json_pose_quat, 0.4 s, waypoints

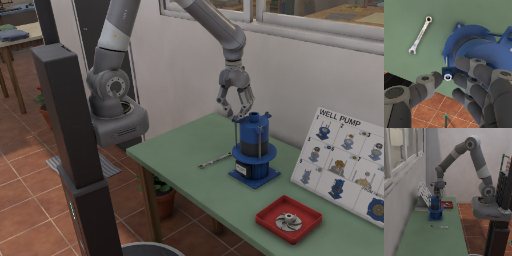R 471 -173 269, 0 0 -100, 50 -86 0, 17, tips 0 -21 176, 30 20 178, 0 19 178, -30 19 178. Camera -330 -1245 891, 44 78 -45, 85 -53 -8
{"arm": {"position": [0.471, -0.173, 0.269], "rotation": [0.002, 0.965, 0.261, 0.000], "gripper": 0.017, "thumb": [0.000, -0.021, 0.176], "index": [0.030, 0.020, 0.178], "middle": [0.000, 0.019, 0.178], "ring": [-0.030, 0.019, 0.178]}}

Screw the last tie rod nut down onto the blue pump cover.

{"arm": {"position": [0.471, -0.173, 0.270], "rotation": [0.002, 0.774, 0.634, 0.001], "gripper": 0.018, "index": [0.030, 0.019, 0.178], "ring": [-0.030, 0.020, 0.178]}}
